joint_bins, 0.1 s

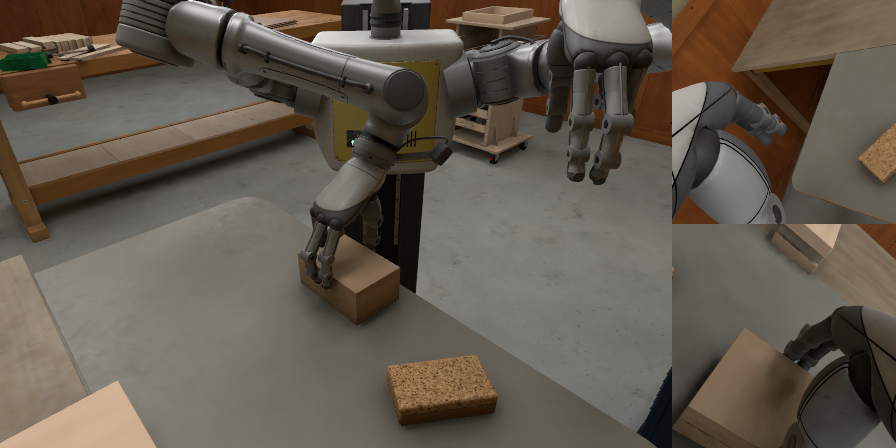R joints 110 38 -92 106 -97 97 -49, 535 -50 53, 0 0 -100, 71 -70 0, 80, tips 11 4 134, 26 101 135, 7 101 136, -11 43 69. L joints 95 63 -54 114 80 -97 70, 630 176 277, 0 0 -100, -100 0 0, 104, tips 9 10 133, 26 -112 135, 7 -113 135, -11 -43 71. Torso joints 620. Camera 1089 -10 455, -85 -9 -52, -8 100 -3

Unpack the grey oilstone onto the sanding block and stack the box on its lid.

129 129 129 128 130 129 127 160 128 128 128 128 128 128 128 128 128 128 128 127 128 128 128 128 128 128 128 255 128 128 128 128 128 128 128 128 128 128 128 128 128
